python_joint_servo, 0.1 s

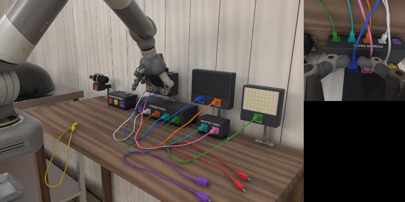R joints 61 38 69 106 -63 51 -75, 666 -74 154, 37 3 -93, -1 100 3, 14, tips 0 -21 159, 30 126 155, 0 16 160, -30 126 156. Torso joints 722. Base. Camera -116 -783 392, 70 67 -25, 69 -72 0
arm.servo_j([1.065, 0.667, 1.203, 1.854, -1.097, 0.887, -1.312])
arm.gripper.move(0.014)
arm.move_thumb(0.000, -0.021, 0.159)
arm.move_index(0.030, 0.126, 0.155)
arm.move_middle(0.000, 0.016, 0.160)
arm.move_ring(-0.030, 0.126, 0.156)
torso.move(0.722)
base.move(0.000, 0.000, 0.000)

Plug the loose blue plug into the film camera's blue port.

arm.servo_j([1.052, 0.673, 1.196, 1.841, -1.100, 0.891, -1.315])
arm.gripper.move(0.000)
arm.move_thumb(0.000, 0.002, 0.143)
arm.move_middle(0.000, -0.017, 0.135)
arm.move_ring(-0.030, 0.126, 0.155)
